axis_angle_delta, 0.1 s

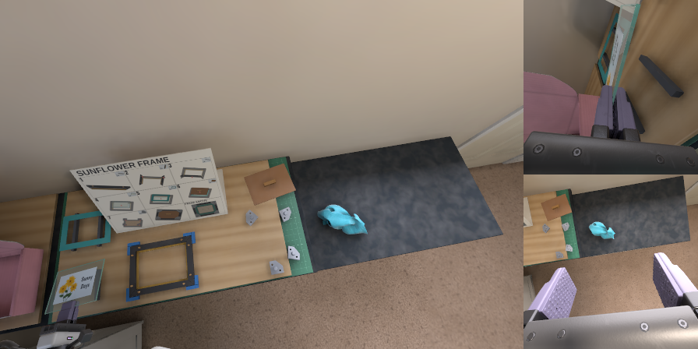R 277 -401 674, 52 12 -85, 34 -94 8, 94. L 9 570 102, 91 34 -25, -16 -27 -95, 2. Base. Head 10 68. Camera 215 10 933, 36 6 -93, 17 -99 0

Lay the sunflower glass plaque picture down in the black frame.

right position: 0.0 0.0 0.0
left position: 1.2 -2.5 2.8; rotation: -0.90 -0.37 0.24 17.9; gripper: 0.0
base: 0.0 0.0 0.0
head: -0.1 -0.1
